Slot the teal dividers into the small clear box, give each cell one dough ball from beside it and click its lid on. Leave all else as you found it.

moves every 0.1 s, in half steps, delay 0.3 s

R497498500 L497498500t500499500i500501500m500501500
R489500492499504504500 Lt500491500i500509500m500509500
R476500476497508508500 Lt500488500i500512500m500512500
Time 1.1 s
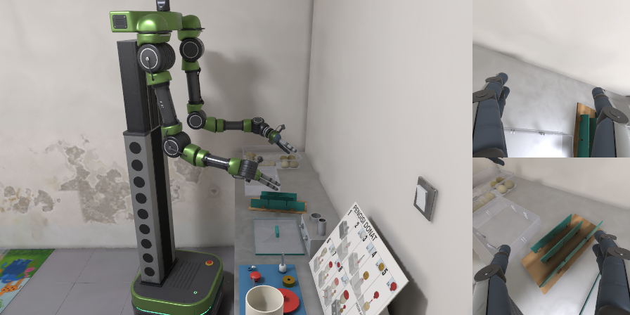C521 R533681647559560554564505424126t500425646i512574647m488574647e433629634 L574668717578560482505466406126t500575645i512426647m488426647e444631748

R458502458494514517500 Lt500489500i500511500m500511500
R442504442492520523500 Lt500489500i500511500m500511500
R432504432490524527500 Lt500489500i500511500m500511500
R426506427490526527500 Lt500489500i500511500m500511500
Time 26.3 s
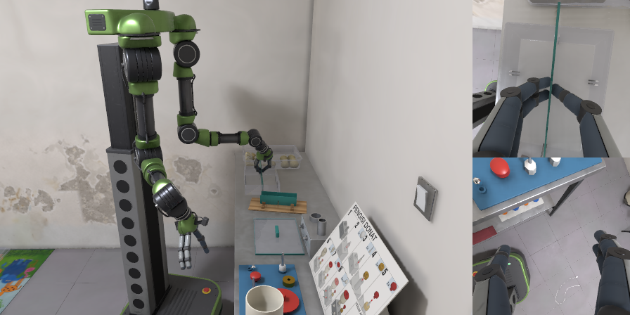C521 R464689512524591465462476411126t500425646i512574647m488574647e411629595 L534699722489593536599511502000t500507645i512493645m488492646e439631685

L500502500500500500500t500481490i500517492
L503502500
L504500501
L500502500500500500500
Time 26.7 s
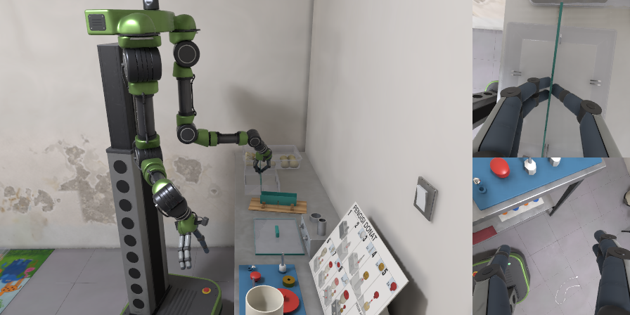C521 R464689512525591465462476411126t500425646i512574647m488574647e411629595 L533699722489593536599511502000t500507645i512493645m488492646e438631685

hold
hold
hold
L497502500
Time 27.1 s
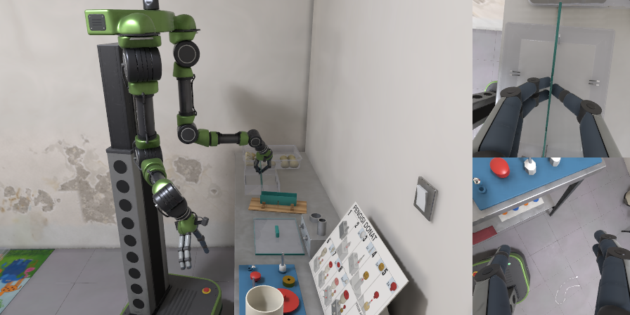C521 R464689512525591465462476410126t500425646i512574647m488574647e411629595 L534699722489592537599511502000t500507645i512493645m488492646e439631685

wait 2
L497484500514500500500
L497470500523500500500
L497462500523502500500
L499462501
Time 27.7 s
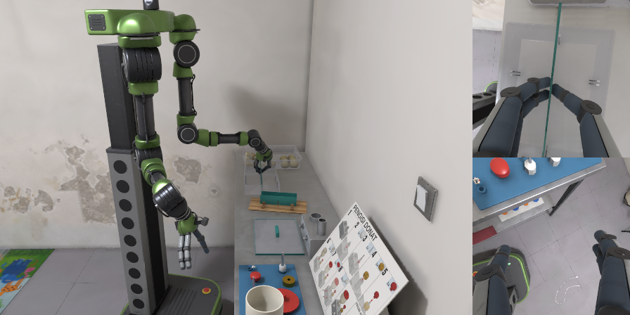C521 R464689512525591465462476411126t500425646i512574647m488574647e411629595 L533699722489592538599511503000t500507645i512493646m488492646e438631685

L499474501
L499484501
hold
hold
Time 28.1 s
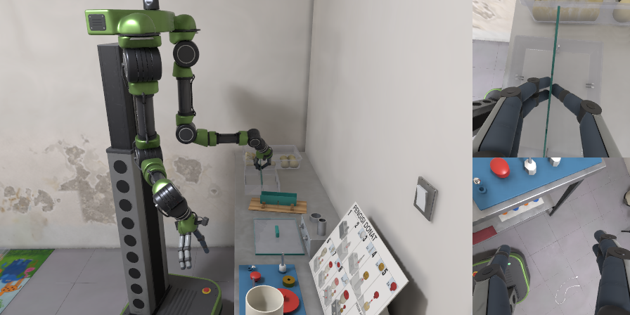C521 R464689512525591465462476411126t500425646i512574647m488574647e411629595 L533693722490588547599510503000t500507645i512492646m488492646e437631685

hold
L494494500494500500500
L492488500487500501500
L487482501477500503500
L486480503473500504500
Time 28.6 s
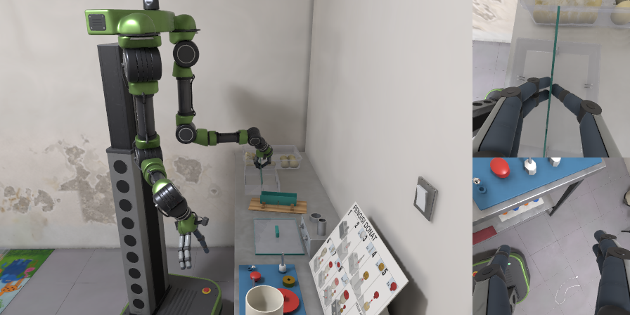C521 R464689512524591465462476411126t500425646i512574647m488574647e411629595 L533692722489588547599511503000t500507645i512492646m488492646e437631685

L486486503475500503500
L490492501480500500500
L492502500487500501500
L494506500
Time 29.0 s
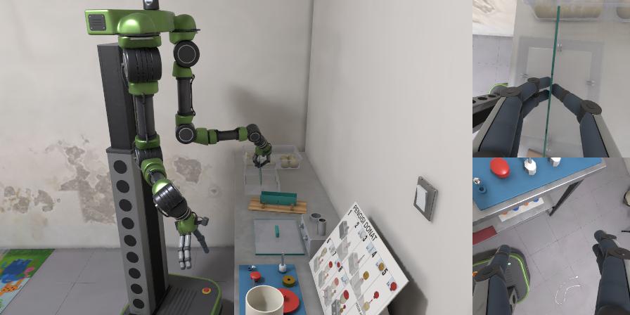C521 R464689512525591465462476411126t500425646i512574647m488574647e411629595 L531690722488593536599512501000t500507645i512492646m488492646e436631685

L496508501
L497508500
L499504501499500499500
hold
